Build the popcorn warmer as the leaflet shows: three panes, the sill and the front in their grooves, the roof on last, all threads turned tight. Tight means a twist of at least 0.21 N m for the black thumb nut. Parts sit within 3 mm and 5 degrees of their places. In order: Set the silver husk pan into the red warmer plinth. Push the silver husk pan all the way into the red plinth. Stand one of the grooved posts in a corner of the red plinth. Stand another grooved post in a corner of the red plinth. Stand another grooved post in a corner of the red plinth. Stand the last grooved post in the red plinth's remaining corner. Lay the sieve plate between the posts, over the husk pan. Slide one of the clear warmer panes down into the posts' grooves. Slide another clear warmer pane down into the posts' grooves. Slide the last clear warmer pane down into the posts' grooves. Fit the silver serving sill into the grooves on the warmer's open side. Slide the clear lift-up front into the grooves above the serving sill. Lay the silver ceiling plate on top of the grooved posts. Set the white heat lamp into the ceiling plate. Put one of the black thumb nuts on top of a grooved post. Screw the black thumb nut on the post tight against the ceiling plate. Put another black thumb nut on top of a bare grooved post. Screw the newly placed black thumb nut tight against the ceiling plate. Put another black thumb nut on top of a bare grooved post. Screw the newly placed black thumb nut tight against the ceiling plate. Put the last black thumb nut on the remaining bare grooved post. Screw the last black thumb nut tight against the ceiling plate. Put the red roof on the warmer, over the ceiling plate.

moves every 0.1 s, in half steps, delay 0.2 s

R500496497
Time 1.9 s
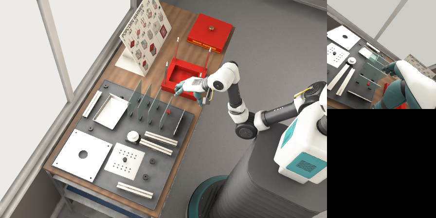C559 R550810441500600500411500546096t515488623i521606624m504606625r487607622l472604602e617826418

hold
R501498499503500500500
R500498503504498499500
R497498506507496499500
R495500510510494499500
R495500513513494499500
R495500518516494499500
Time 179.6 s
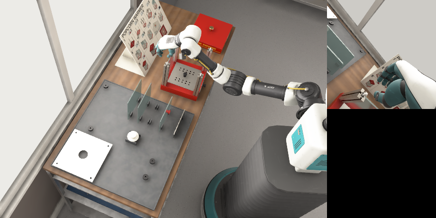C559 R524827511500599514403497524022t514528625i521565625m504565625r487566622l472568610e606821467

R456540424486506505500
R472534447490504504500
R484524466494502503500
R493508484
R499500493
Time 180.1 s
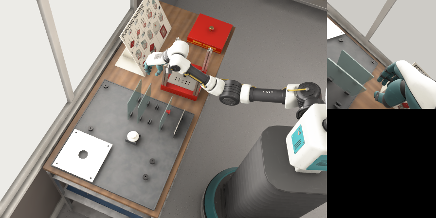C559 R512836492498600501404498529023t515528625i521565625m504565625r487566622l472568610e603823457

hold
hold
B500501500
B504509500
B509523499
R499496490500500500500 B514535498
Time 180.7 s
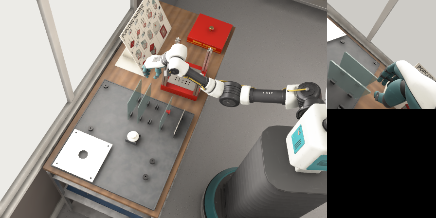C559 R511837490497600500404497529023t514528625i521565625m504565625r487566622l472568610e602823455

B515539498
B514535499
B509522500
hold
hold
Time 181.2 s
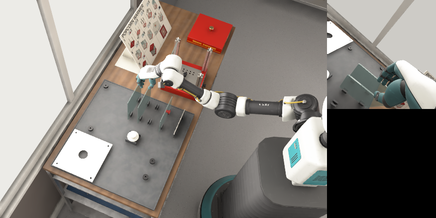C559 R503837471498600501404497529023t515528625i521565625m504565625r487566622l472568610e595823439

hold
hold
hold
hold
R500494494
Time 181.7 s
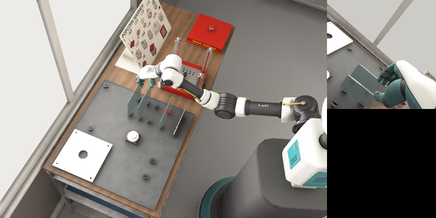C559 R504838474497600500405497530023t515528625i521565625m504565625r487566622l472568610e595823439

hold
hold
hold
R503502497
R504510496
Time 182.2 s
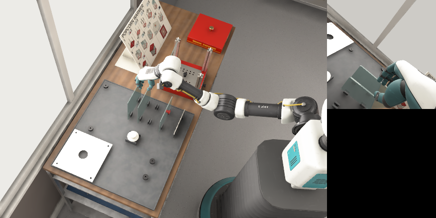C559 R503837473497600500405497530023t515528625i521565625m504565625r487566622l472568610e595823439

R504518496501500499500
R506520497
R507520499
R506516500
hold
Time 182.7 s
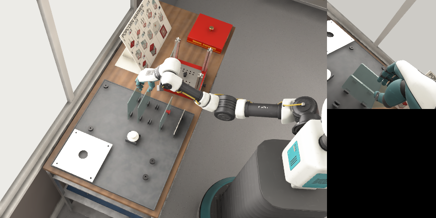C559 R504842473498600501405498530023t515528625i521565625m504565625r487566622l472568610e596826439

hold
hold
R503502497
R503512497
R503524497501500499500
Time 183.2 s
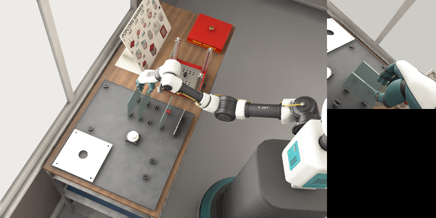C559 R504844473498600501405498530023t515528625i521565625m504565625r487566622l472568610e597827439

R502534496
R502538496
R503538497
R503528497
R503516497500502500500
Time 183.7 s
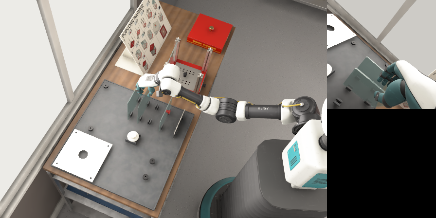C559 R504853473499600501405498530023t515528625i521565625m504565625r487566622l472568610e599831439

R503506497
R503500497500500500500
hold
Rt500506500i500495500m500495500r500495500l500494500
hold
Rt500506500i500494500m500495500r500494500l501494500
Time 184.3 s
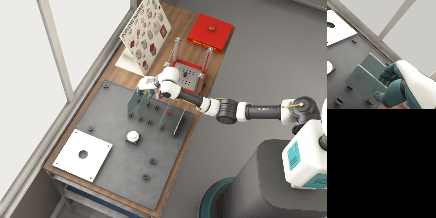C559 R504856473499600501405499530022t515528625i521565625m504565625r487566622l472568610e599832438

Rt500505500i500494500m500494500r501494500l501494500
Rt500505500i500494500m500495500r500494500l500494500
Rt500505500i500494500m500494500r500494500l500494500
Rt500505500i500494500m500494500r500494500l500495500
Rt500501499i500498499m500499499r500494500l500495500
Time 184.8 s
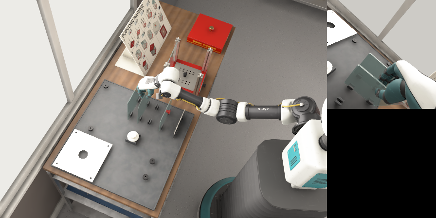C559 R504856473499600501405499530004t515537625i521556626m504556626r487556622l472557610e599832438

Rt502513495i499493497m500498498
Rt503525489i499488494m501496497
R501494499t504533484i498484492m501493496r501495498
R502486496t504530485
R502472496t504530485i499482492m500492496r502493497l500499500
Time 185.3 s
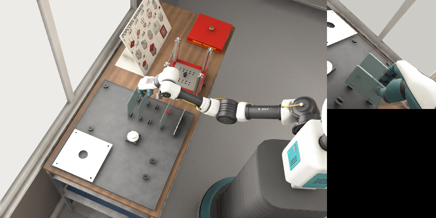C559 R504856473499600501405499530000t515540624i521554625m504553625r487551623l472552610e599832438

R503456497
R503444497
R503450497t500530485i496484493m500494497
R501464499
R501480499
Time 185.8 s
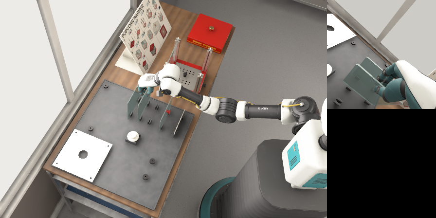C559 R504848473499600501405498530000t519539624i526553625m504552624r488550622l472551610e597828439

hold
hold
hold
Rt497531484i492484492
hold
